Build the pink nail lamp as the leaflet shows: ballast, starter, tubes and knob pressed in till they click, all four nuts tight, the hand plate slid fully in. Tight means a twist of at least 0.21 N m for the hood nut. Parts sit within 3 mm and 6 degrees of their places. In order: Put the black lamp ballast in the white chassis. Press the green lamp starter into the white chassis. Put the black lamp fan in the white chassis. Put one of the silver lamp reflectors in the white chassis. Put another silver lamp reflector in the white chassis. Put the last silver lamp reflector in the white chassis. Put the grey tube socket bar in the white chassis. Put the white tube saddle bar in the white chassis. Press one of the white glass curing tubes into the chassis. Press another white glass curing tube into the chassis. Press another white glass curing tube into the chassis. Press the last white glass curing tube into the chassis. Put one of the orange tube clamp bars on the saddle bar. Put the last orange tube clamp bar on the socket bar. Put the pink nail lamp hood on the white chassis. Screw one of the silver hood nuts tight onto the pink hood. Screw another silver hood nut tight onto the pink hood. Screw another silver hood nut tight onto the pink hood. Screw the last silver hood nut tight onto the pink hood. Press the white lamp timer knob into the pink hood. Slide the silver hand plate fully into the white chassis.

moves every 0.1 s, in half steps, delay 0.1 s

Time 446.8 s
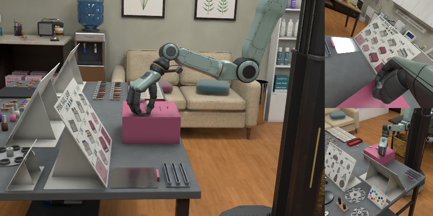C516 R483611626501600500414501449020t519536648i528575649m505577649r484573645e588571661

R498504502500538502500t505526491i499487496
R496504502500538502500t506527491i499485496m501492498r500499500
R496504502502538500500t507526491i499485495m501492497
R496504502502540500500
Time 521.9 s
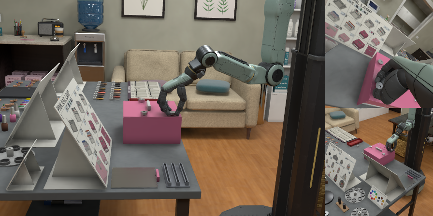C516 R511610628500600499401500516020t518535648i527571648m506578650r484572645e616574666

Rt499500500i500501500m500502500
Rt498499500i500503501m500504500r500504500
Rt498497499i500504500r500504500
Rm500501500
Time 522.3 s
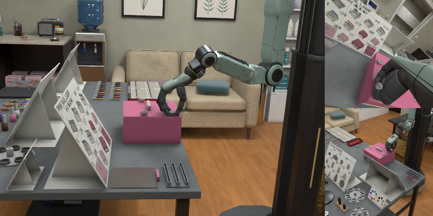C516 R511611628500600499401500517025t518533648i527574649m506581649r484576645e616574666

Rt497497500m500499500
hold
R503508506t501500501i500503501m500501500r500502500
R505508511500496500500t502504500i500501501m499500500r500499500
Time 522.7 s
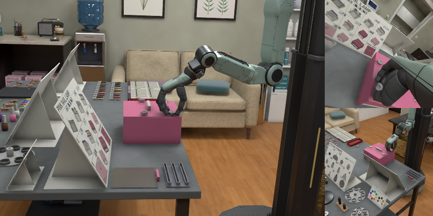C516 R511611628500600499401500517027t518532647i527576648m506581649r484577645e616574666

R505508509502474500500t501508499i500499500m500499500
R502508504502452500500t499506499
R502508504500446500500t498504500i500498500r500498500
R499508506500446500500t497501500i500500501
